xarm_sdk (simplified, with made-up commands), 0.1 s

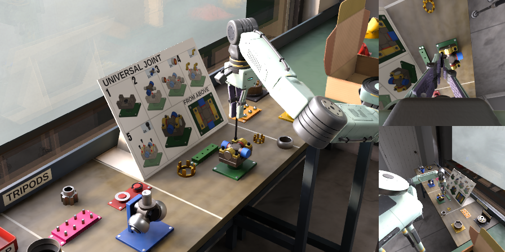R 627 14 168, 0 0 -100, -73 68 0, 4. Base. Camera 497 1368 876, 17 -86 -49, -98 -20 0
arm.set_servo_cartesian([626.7, 13.9, 168.3, -180.0, 0.2, -133.0])
arm.set_gripper_position(27)
base.move(0.0, 0.0, 0.0)

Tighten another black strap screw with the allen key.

arm.set_servo_cartesian([626.3, 15.9, 168.3, -180.0, 0.2, -161.5])
arm.set_gripper_position(0)
